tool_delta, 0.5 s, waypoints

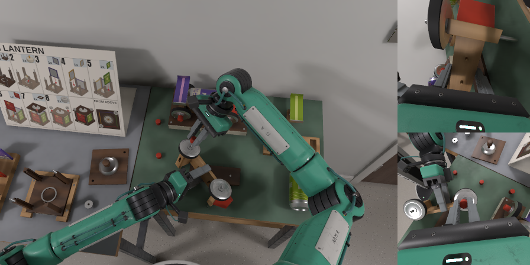R -50 889 393, -51 79 -33, -54 0 84, 17. L -30 991 320, 75 42 52, -34 91 -24, 51. Camera 1046, -4 91 42, 100 4 0

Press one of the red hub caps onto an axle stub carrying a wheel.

R495503509503502501484 L500500500500500500490
